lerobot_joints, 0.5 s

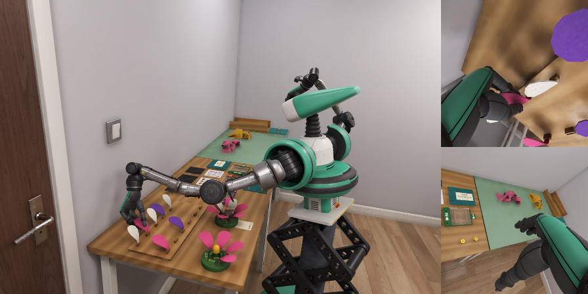R joints 152 81 -82 115 -86 116 -132, 352 -358 431, 1 0 -100, 96 -29 1, 96, tips 15 -12 123, 21 106 124, 4 106 125, -13 107 122, -28 104 102. L joints 62 41 -3 47 3 -111 -18, 446 601 53, -80 5 -59, -56 -40 73, 0, tips 15 -38 125, 23 -51 126, 7 -53 126, -10 -40 66, -21 -39 59. Torso joints 200. Base. Camera -408 1171 695, 61 -73 -30, -76 -65 5
{"right_j1.pos": 152.0, "right_j2.pos": 80.6, "right_j3.pos": -81.9, "right_j4.pos": 115.5, "right_j5.pos": -86.0, "right_j6.pos": 115.8, "right_j7.pos": -132.3, "right_grip.pos": 100, "right_thumb_x.pos": 15.0, "right_thumb_y.pos": -12.0, "right_thumb_z.pos": 123.1, "right_index_x.pos": 21.1, "right_index_y.pos": 105.7, "right_index_z.pos": 124.2, "right_middle_x.pos": 4.0, "right_middle_y.pos": 106.3, "right_middle_z.pos": 125.3, "right_ring_x.pos": -12.5, "right_ring_y.pos": 106.7, "right_ring_z.pos": 121.6, "right_little_x.pos": -28.1, "right_little_y.pos": 104.4, "right_little_z.pos": 102.2, "left_j1.pos": 61.7, "left_j2.pos": 40.7, "left_j3.pos": -2.7, "left_j4.pos": 47.0, "left_j5.pos": 2.6, "left_j6.pos": -111.2, "left_j7.pos": -18.4, "left_grip.pos": 0, "left_thumb_x.pos": 14.9, "left_thumb_y.pos": -38.1, "left_thumb_z.pos": 125.3, "left_index_x.pos": 23.5, "left_index_y.pos": -50.8, "left_index_z.pos": 125.8, "left_middle_x.pos": 6.6, "left_middle_y.pos": -53.3, "left_middle_z.pos": 126.1, "left_ring_x.pos": -9.6, "left_ring_y.pos": -40.3, "left_ring_z.pos": 65.9, "left_little_x.pos": -21.2, "left_little_y.pos": -39.0, "left_little_z.pos": 59.5, "t1.pos": 200.0, "forward.pos": 0.0, "left.pos": 0.0, "turn_left.pos": 0.0}

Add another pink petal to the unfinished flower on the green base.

{"right_j1.pos": 152.0, "right_j2.pos": 80.6, "right_j3.pos": -81.9, "right_j4.pos": 115.5, "right_j5.pos": -86.0, "right_j6.pos": 115.8, "right_j7.pos": -132.2, "right_grip.pos": 100, "right_thumb_x.pos": 14.9, "right_thumb_y.pos": -12.0, "right_thumb_z.pos": 123.1, "right_index_x.pos": 21.1, "right_index_y.pos": 105.6, "right_index_z.pos": 124.2, "right_middle_x.pos": 3.9, "right_middle_y.pos": 106.3, "right_middle_z.pos": 125.3, "right_ring_x.pos": -12.6, "right_ring_y.pos": 106.7, "right_ring_z.pos": 121.6, "right_little_x.pos": -28.2, "right_little_y.pos": 104.3, "right_little_z.pos": 102.2, "left_j1.pos": 64.3, "left_j2.pos": 41.7, "left_j3.pos": -3.4, "left_j4.pos": 48.9, "left_j5.pos": 2.1, "left_j6.pos": -115.0, "left_j7.pos": -19.8, "left_grip.pos": 0, "left_thumb_x.pos": 15.9, "left_thumb_y.pos": -49.6, "left_thumb_z.pos": 121.4, "left_index_x.pos": 22.5, "left_index_y.pos": -47.0, "left_index_z.pos": 123.7, "left_middle_x.pos": 6.1, "left_middle_y.pos": -45.7, "left_middle_z.pos": 123.8, "left_ring_x.pos": -9.6, "left_ring_y.pos": -40.3, "left_ring_z.pos": 60.6, "left_little_x.pos": -20.2, "left_little_y.pos": -40.0, "left_little_z.pos": 54.2, "t1.pos": 200.0, "forward.pos": 0.0, "left.pos": 0.1, "turn_left.pos": 0.0}
